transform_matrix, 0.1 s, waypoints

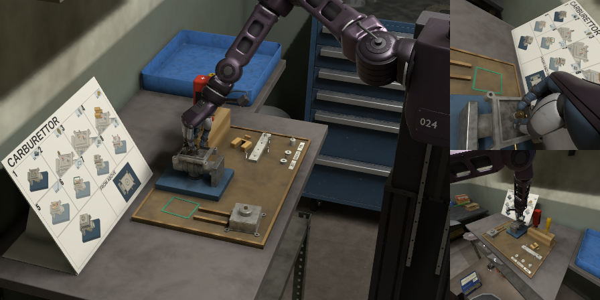R 110 -578 1024, 1 0 -100, 84 -55 1, 5, tips 10 27 105, 16 52 106, 6 37 62, -8 33 56, -18 34 50. Base. Camera 1548 127 2002, -78 -34 -53, -41 91 1
matrix: 0.549 0.836 0.006 0.110 0.836 -0.549 -0.004 -0.578 0.000 0.007 -1.000 1.024; gripper: 0.005; thumb: 0.010 0.027 0.105; index: 0.016 0.052 0.106; middle: 0.006 0.037 0.062; ring: -0.008 0.033 0.056; little: -0.018 0.034 0.050
base: 0.000 0.000 0.000

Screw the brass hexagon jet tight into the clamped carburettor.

matrix: 0.543 0.839 0.009 0.110 0.839 -0.543 -0.004 -0.578 0.001 0.009 -1.000 1.025; gripper: 0.001; thumb: 0.008 0.037 0.104; index: 0.020 0.041 0.104; middle: 0.006 0.037 0.061; little: -0.018 0.034 0.051
base: 0.000 0.000 0.001
